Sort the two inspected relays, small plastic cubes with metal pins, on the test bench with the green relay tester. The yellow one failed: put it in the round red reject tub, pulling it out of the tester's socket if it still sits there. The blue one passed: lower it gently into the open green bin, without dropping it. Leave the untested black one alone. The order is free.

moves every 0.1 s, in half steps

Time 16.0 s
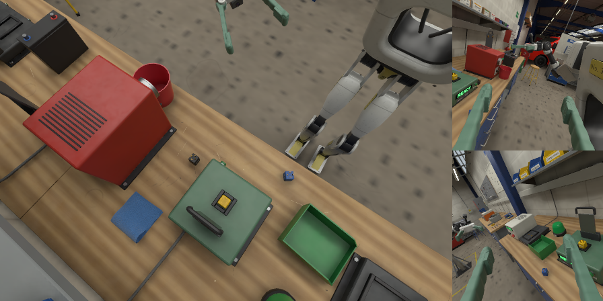C571 R517601354540515410410524464124e524629475 L639606302417510554553483583124e780609278

hold
R502506496
R505514492504502502494
R515530481508502505500
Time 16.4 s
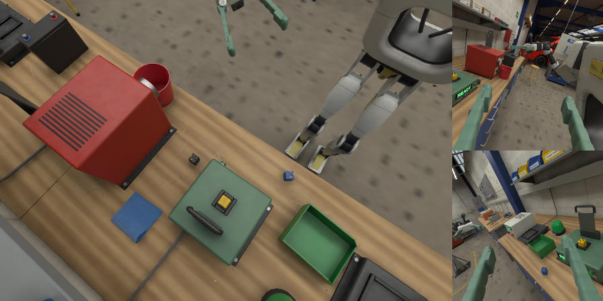C571 R518603353539517410409524465118e524630475 L639606302417510554553483583124e780609278

R522548470513504507493
R529568458517506509500
R534580449519506511494
R536588445521506511500
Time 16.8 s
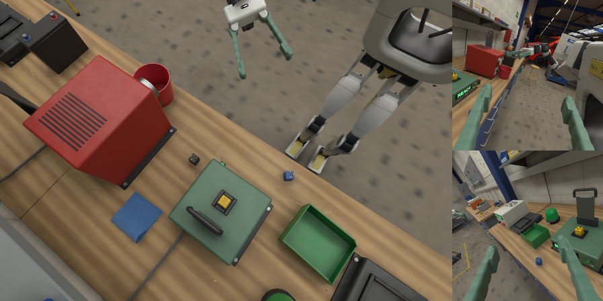C571 R525618343535531412407522471105e522628474 L639606302417510554553483583124e780609278

R538590445521508513493
R538590445521508513500e477496464
R538590445521508513493e474504448
R538590445523508512500e475516434
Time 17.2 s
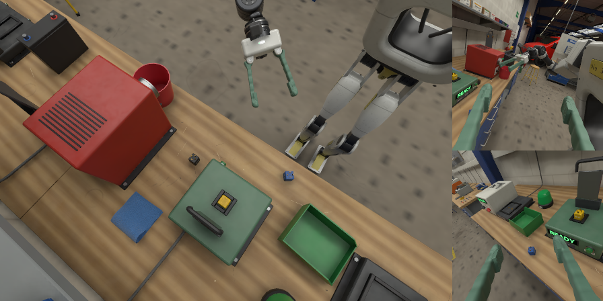C571 R533637331527547416404517479091e517628466 L639606302417510554553483583124e780609278

R538590447523508512493e480528417
R538588445521506513500e489538407
R538590445523506512494e497544398
R536586445523508512500e502544392
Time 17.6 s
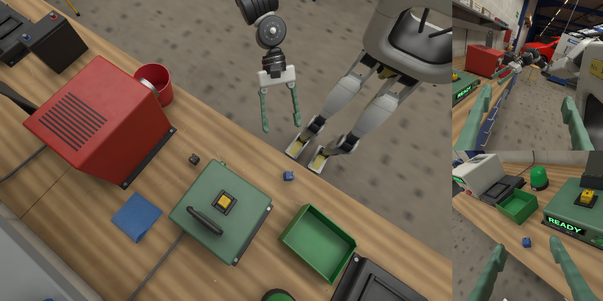C571 R541656320518562424402511486079e515635447 L639606302417510554553484583124e780609278

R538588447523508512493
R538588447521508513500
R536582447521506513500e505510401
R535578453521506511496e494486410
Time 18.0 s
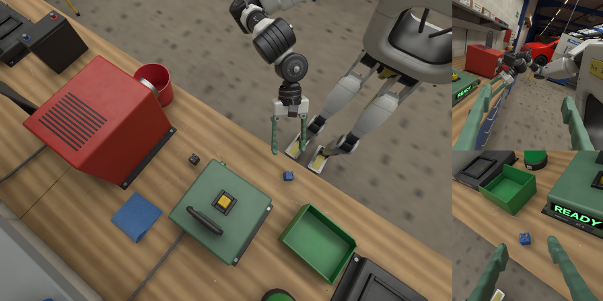C571 R549675308508575434400504492069e517642425 L639606302417510554553483583124e780609278

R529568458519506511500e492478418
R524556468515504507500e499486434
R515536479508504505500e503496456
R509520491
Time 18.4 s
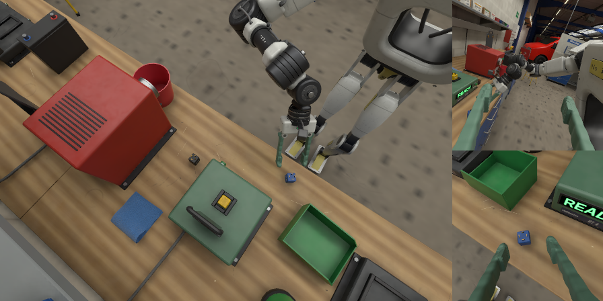C571 R553685302502581441400500496068e517639411 L639607301417510554553483583124e780609278

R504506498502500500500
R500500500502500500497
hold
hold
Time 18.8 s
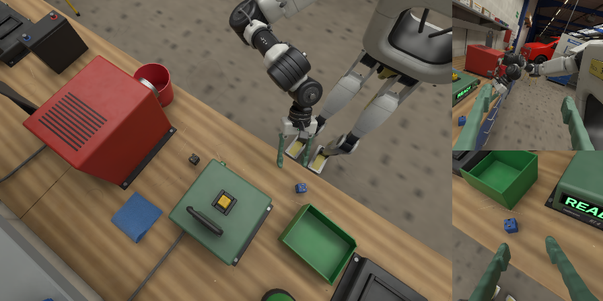C571 R553685302502581442400500496065e517639409 L639606302417510554553483583124e780609278

hold
hold
R506502496
R511506487
R524512472500498500500
